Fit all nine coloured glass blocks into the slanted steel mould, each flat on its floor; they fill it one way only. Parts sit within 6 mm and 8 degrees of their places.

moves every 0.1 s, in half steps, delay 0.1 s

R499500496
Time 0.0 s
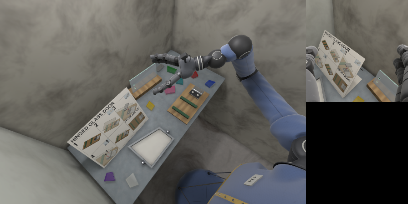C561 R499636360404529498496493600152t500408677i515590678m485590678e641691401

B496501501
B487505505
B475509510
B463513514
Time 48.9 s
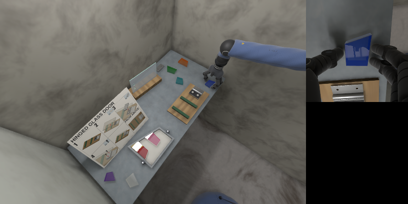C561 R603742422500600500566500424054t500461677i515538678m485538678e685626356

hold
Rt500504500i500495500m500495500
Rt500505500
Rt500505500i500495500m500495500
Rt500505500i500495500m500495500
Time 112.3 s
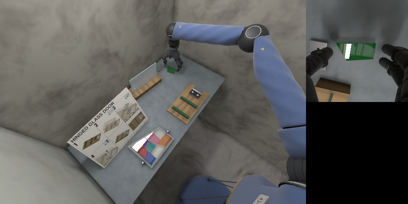C561 R530735461502600499584498446096t500440677i515559678m485559678e609618392

hold
R498488493
R497482490
R496494492
R497512495
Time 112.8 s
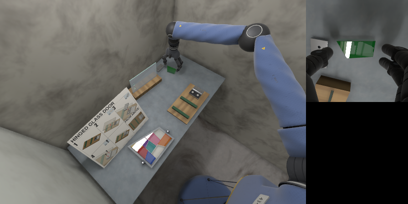C561 R530733460502600499584498446096t500440677i515559678m485559678e609616392

R497514495
hold
hold
hold
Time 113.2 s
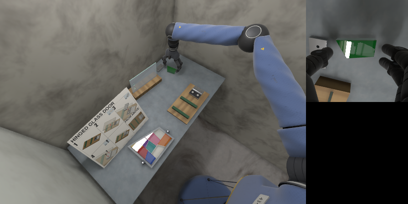C561 R529735460502600499584498446096t500440677i515559678m485559678e609617392

R501506498501498503500t500501500
R503516499t500505500i500497500m500497500
R503526497t500502500i500498500m500498500
R501530496t500504500i500497500m500497500
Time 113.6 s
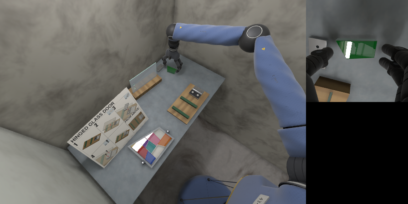C561 R530736460501600499584499446094t500441677i515558678m485558678e610618392

R501524498t500498500i500499500m500499500e496530505
R501516498t500499500e498530506
hold
R501502498
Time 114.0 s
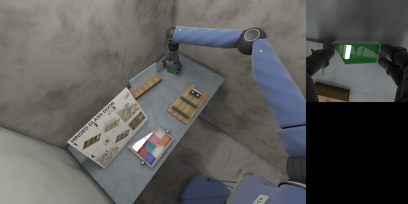C561 R530742460501600499584499446091t500442677i515556678m485556678e610623393

hold
Rt500508500i500492500m500492500
Rt500511500i500488500m500488500
Rt500501500i500499500m500499500
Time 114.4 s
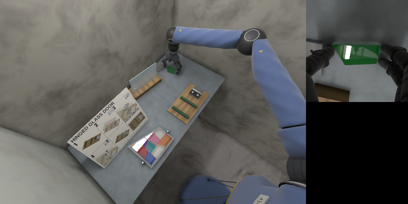C561 R530742460501600499584499446088t500444677i515555678m485555678e610624393

Rt500503500i500498500m500498500
Rt500510499i500493499m500494499
Rt500518498i500487499m500487499
Ri500487499
Rt500519497i500483498m500484498
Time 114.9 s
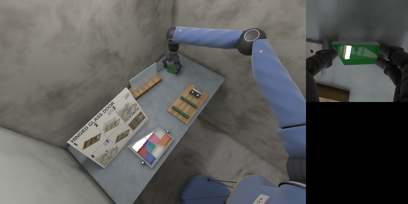C561 R530742460501600499584499446076t500450677i515550678m485549678e610624393

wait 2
R499474491
R496450480
R490430448500504500500
R483428412500510500500
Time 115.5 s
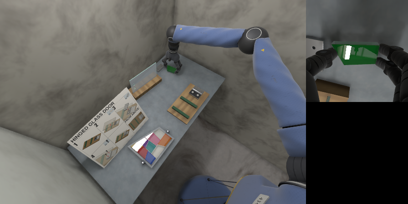C561 R529737458500600500584499446076t500450677i515549678m485549678e612621393

R478438385500518500500
R478456372498526499500
R475470367496536499500e524482498
R473478366496542499500e506472494
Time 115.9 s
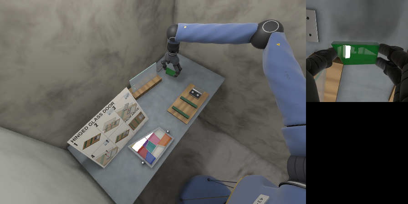C561 R525725436500600501577500436076t500450677i515549678m485549678e623614393

R473482366498548499500e503470492
R474488365498552499500e497482495
R475492363496552499500e492492497
R474494365496552499500e479480493
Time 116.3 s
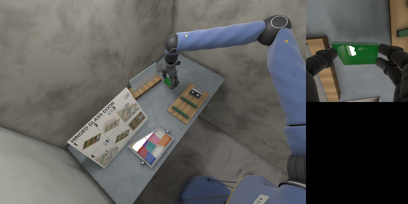C561 R521721409500600501551501414076t500450677i515549678m485549678e625608392

R475496367496552499500e472476490
R474496365496552499500e468486494
R476500365497552501500e463500496
R474502365497552501500e454496493
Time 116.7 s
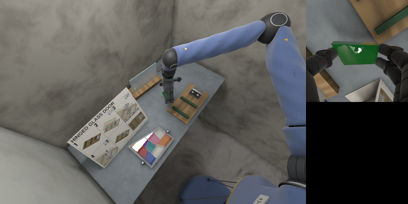C561 R516720381500600501514501401076t500450677i515549678m485549678e619605390

R475504363498554499500e441474482
R473502362496554499500e431474479
R473504362496552499500e428490482
R474508365498550499500e425500483
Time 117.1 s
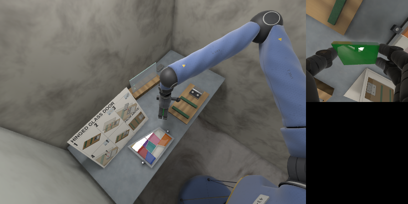C561 R511720353500600501475501403076t500450677i515549678m485549678e607600387

R475510363498548499500e417504478
R475512363498542499500e412506474
R475518363498532499500e405510470
R475522367498524499500e402514465
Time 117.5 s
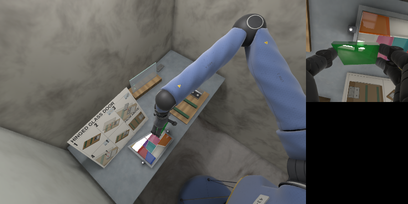C561 R506722324500600501443501418076t500450677i515549678m485549678e589600381

R478528383498514499500e408520465
R482536403497508501500e424524470
R488538435
R496534463
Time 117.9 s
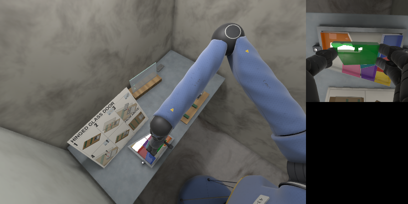C561 R501728300500600501433501426076t500450677i515549678m485549678e569604373

R499520485
hold
hold
hold
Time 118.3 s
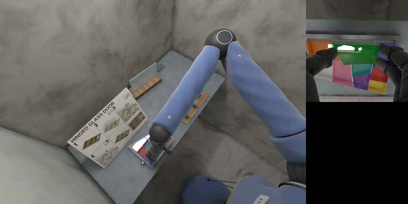C561 R500733295500600500433500426076t500450677i515549678m485549678e565607372

R501502498
R501506496500498500500
R501510496
R501512496
R499512497
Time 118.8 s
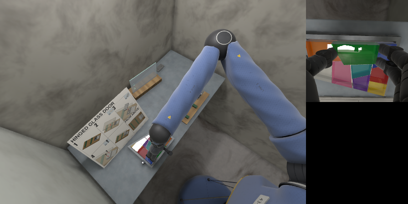C561 R501734295500600500434500425076t500450677i515549678m485549678e564608372

R496506499
R494502498
R496502499
R498504499
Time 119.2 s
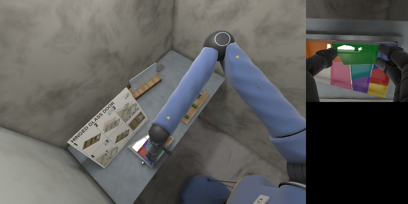C561 R500736295500600500434500425076t500450677i515549678m485549678e564609372

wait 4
R501502496
hold
R501500498
hold
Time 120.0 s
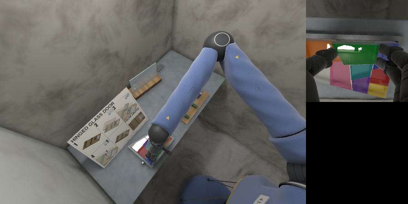C561 R500736296500600500434500425076t500450677i515549678m485549678e564610372

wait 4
Rt500517498i500486499m500486499
Rt500508500i500493500m500494500
R501500496t500499500i500501500m500501500
Rt500498500i500502500m500502500
Rt500497500i500503500m500503500
Rt500496500i500504500m500504500
Ri500503500
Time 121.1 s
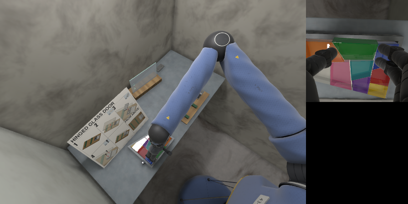C561 R500736295500600500434500425080t500448677i515551678m485550678e564610372

hold
hold
hold
R501480490497500503500
R503460478494500506500
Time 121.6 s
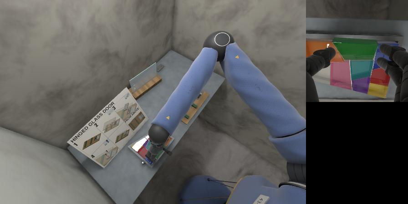C561 R500736295500600500434500425086t500445677i515554678m485553678e564610372

R508466452487500513500
R510488434482500515500
R508512446485500512500
R501528471491500508500e508532513
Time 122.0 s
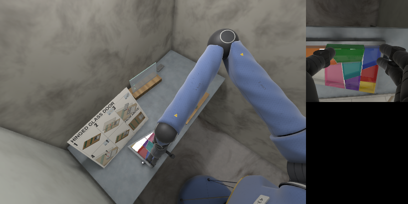C561 R501730286492599492434488426086t500445677i515554678m485553678e569611376

R498524489
R499508496
hold
hold
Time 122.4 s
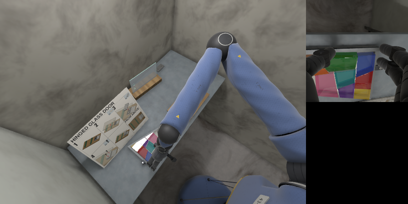C561 R501734283489599488435483426086t500445677i515554678m485553678e569615377

hold
R497504501
R494504504
R492504504
